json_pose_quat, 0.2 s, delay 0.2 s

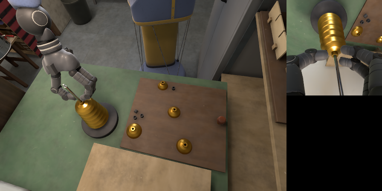R 771 -367 1149, 44 12 -89, 4 99 16, 25, tips 0 -25 159, 15 23 160, -15 22 160. Base. Camera 1039 -103 1624, -47 -7 -88, 5 99 -10
{"arm": {"position": [0.771, -0.367, 1.149], "rotation": [0.225, 0.039, 0.971, 0.071], "gripper": 0.025, "thumb": [0.000, -0.025, 0.159], "index": [0.015, 0.023, 0.160], "middle": [-0.015, 0.022, 0.160]}, "base": [0.000, 0.000, 0.000]}

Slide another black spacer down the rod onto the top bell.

{"arm": {"position": [0.723, -0.307, 1.136], "rotation": [0.222, 0.000, 0.972, 0.081], "middle": [-0.015, 0.023, 0.160]}, "base": [0.000, 0.000, 0.001]}
